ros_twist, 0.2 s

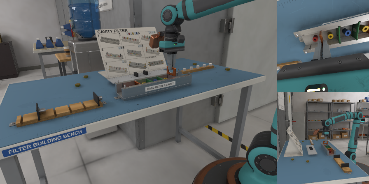R 398 283 94, -1 1 -100, -34 94 1, 4. Camera -412 554 295, 93 -13 -36, -15 -99 -4

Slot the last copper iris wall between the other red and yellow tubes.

twist: {linear: {x: -0.001, y: -0.001, z: -0.021}, angular: {x: 0.00, y: 0.00, z: 0.00}}
gripper: {position: 0.000}
